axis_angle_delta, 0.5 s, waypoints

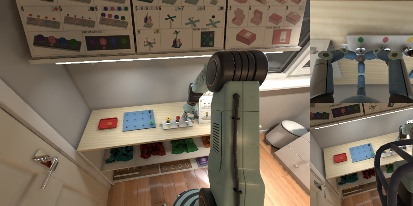R 418 -254 56, 1 0 -100, 73 68 1, 22, tips 0 -21 132, 16 8 132, -16 9 132. Base. Head -25 42. Camera 47 175 666, 67 -31 -67, -42 -91 0

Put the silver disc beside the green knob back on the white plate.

position: 0.0 0.0 -2.5; rotation: 0.43 0.85 0.31 0.1; gripper: 0.7; thumb: 0.0 0.4 -0.2; index: -0.2 -0.2 -0.1; middle: 0.2 -0.3 -0.2
base: 0.0 0.0 0.0
